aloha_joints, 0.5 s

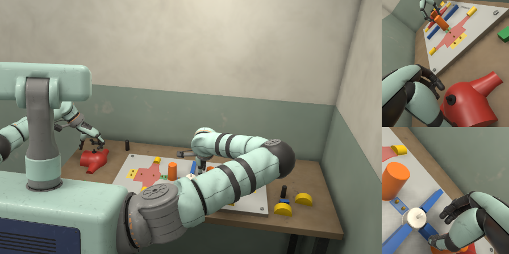R joints 94 80 -91 111 75 -58 80, 570 -272 61, 2 -1 -100, 100 4 2, 32, tips 13 17 105, 18 61 105, 3 61 105. L joints 76 41 -40 57 123 -95 -28, 637 157 57, 1 0 -100, -16 99 0, 46, tips 3 8 103, 14 -63 92, 5 -37 62. Torso joints 193. Base. Camera -466 -357 760, 89 11 -45, 14 -99 4
[1.325, 0.707, -0.700, 0.997, 2.155, -1.658, -0.496, 0.57, 0.003, 0.008, 0.103, 0.014, -0.063, 0.092, 0.005, -0.037, 0.062, 1.646, 1.395, -1.592, 1.931, 1.312, -1.020, 1.404, 0.39, 0.013, 0.017, 0.105, 0.018, 0.061, 0.105, 0.003, 0.061, 0.105, 0.193, 0.000, 0.000, 0.000]

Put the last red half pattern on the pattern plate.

[1.301, 0.697, -0.697, 0.991, 2.134, -1.636, -0.524, 0.57, 0.002, 0.008, 0.103, 0.014, -0.063, 0.092, 0.005, -0.037, 0.062, 1.646, 1.395, -1.591, 1.931, 1.314, -1.021, 1.405, 0.40, 0.013, 0.017, 0.105, 0.018, 0.061, 0.105, 0.003, 0.062, 0.105, 0.193, 0.000, 0.000, 0.000]
